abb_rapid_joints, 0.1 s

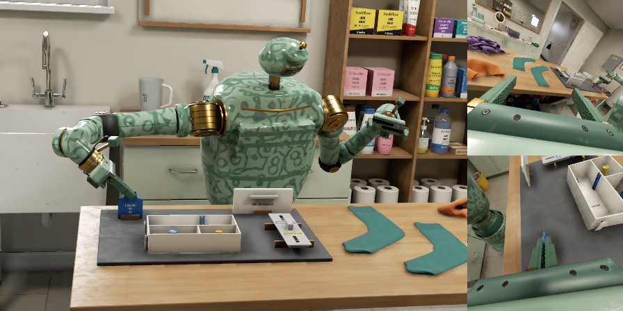R joints 127 99 -105 74 -90 125 -137, 392 -556 80, 20 71 -67, 96 -27 0, 3. L joints -21 20 87 142 -72 91 -55, 284 366 179, 79 -61 -7, -59 -78 19, 110. Torso joints 179. Base. Camera 2038 -1064 652, -87 43 -26, 43 90 5
T_ROB_R: MoveAbsJ [127.5,99.5,-105.0,73.7,-90.4,124.6,-136.9], vmax, fine, tool0;
T_ROB_R: g_MoveTo 3.2;
T_ROB_L: MoveAbsJ [-21.0,20.4,87.3,141.8,-72.2,91.2,-55.0], vmax, fine, tool0;
T_ROB_L: g_MoveTo 110.0;
Set_torso [178.6];
Set_base [0.0,0.0,0.0];

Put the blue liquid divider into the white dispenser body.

T_ROB_R: MoveAbsJ [127.5,98.8,-100.2,73.7,-93.6,128.9,-135.6], vmax, fine, tool0;
T_ROB_R: g_MoveTo 0.0;
